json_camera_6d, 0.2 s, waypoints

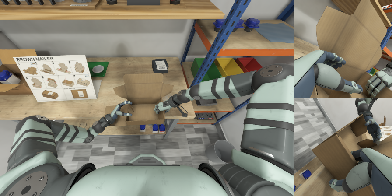R 100 90 682, 2 46 89, -100 7 -1, 39, tips 13 15 105, 18 68 105, 3 67 105, -11 66 102. L -102 67 632, 100 -1 7, 4 94 -35, 59, tips 17 -5 107, 18 -76 106, 4 -78 105, -6 -82 102. Base. Head 0 56. Camera 1544, 0 -56 -83
{"right": {"position": [0.100, 0.090, 0.682], "rotation": [0.066, 0.885, -0.461, -0.997, 0.070, -0.008], "gripper": 0.039, "thumb": [0.013, 0.015, 0.105], "index": [0.018, 0.068, 0.105], "middle": [0.003, 0.067, 0.105], "ring": [-0.011, 0.066, 0.102]}, "left": {"position": [-0.102, 0.067, 0.632], "rotation": [0.066, -0.353, -0.933, 0.035, 0.935, -0.352], "gripper": 0.059, "thumb": [0.017, -0.005, 0.107], "index": [0.018, -0.076, 0.106], "middle": [0.004, -0.078, 0.105], "ring": [-0.006, -0.082, 0.102]}, "base": [0.000, 0.000, 0.000], "head": [-0.001, 0.978]}

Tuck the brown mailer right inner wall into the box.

{"right": {"position": [0.102, 0.091, 0.687], "rotation": [0.060, 0.884, -0.464, -0.997, 0.076, 0.015], "gripper": 0.035, "thumb": [0.013, 0.020, 0.105], "index": [0.017, 0.067, 0.105], "middle": [0.003, 0.067, 0.105], "ring": [-0.010, 0.065, 0.102]}, "left": {"position": [-0.102, 0.071, 0.637], "rotation": [0.071, -0.374, -0.925, 0.033, 0.928, -0.372], "gripper": 0.062, "thumb": [0.013, -0.002, 0.106], "index": [0.018, -0.076, 0.106], "middle": [0.003, -0.078, 0.105], "ring": [-0.011, -0.081, 0.102]}, "base": [0.000, 0.000, 0.000], "head": [0.000, 0.977]}
